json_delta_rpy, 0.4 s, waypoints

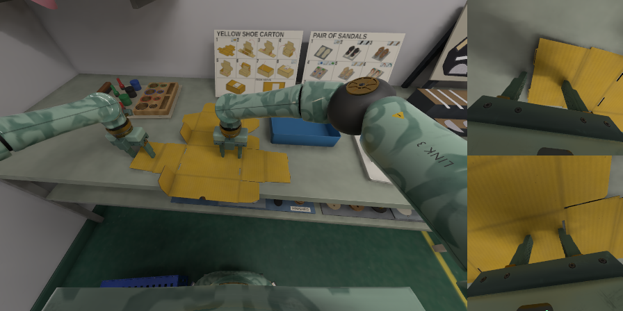R 541 8 15, 0 0 -100, -10 -99 0, 52. L 541 348 15, -1 -7 -100, -9 -99 7, 70. Base. Head 0 52. Camera 159 -1 495, 62 0 -79, 0 -100 0

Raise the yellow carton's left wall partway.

{"right": {"position": {"x": 0.3, "y": -0.7, "z": -9.3}, "rotation": {"roll": -0.1, "pitch": 0.3, "yaw": 0.0}, "grip": 0.48}, "left": {"position": {"x": 0.1, "y": -13.9, "z": 1.2}, "rotation": {"roll": -0.6, "pitch": 0.1, "yaw": -0.1}, "grip": 0.63}, "base": {"forward": 0.0, "left": 0.1, "turn_left": 0.0}, "head": {"pan": 0.2, "tilt": -0.1}}
